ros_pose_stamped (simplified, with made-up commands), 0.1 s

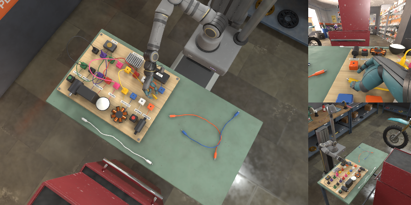R 515 -95 29, 20 68 -70, 96 -29 0, 16, tips 12 19 105, 13 60 105, 5 36 63. Base. Camera 787 75 1159, -20 -12 -97, -53 85 0
pose: {position: {x: 0.5149, y: -0.0952, z: 0.0287}, orientation: {x: -0.740, y: -0.552, z: -0.309, w: 0.229}}
gripper: {position: 0.0164}
thumb: {thumb_x: 0.0125, thumb_y: 0.0192, thumb_z: 0.1045}
index: {index_x: 0.0130, index_y: 0.0600, index_z: 0.1052}
middle: {middle_x: 0.0051, middle_y: 0.0364, middle_z: 0.0625}
base: {forward: 0.0000, left: 0.0000, turn_left: 0.000}

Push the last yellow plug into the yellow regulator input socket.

pose: {position: {x: 0.5145, y: -0.0954, z: 0.0165}, orientation: {x: -0.740, y: -0.552, z: -0.309, w: 0.228}}
thumb: {thumb_x: 0.0126, thumb_y: 0.0195, thumb_z: 0.1046}
index: {index_x: 0.0130, index_y: 0.0599, index_z: 0.1052}
middle: {middle_x: 0.0055, middle_y: 0.0360, middle_z: 0.0620}
base: {forward: 0.0000, left: -0.0001, turn_left: 0.000}
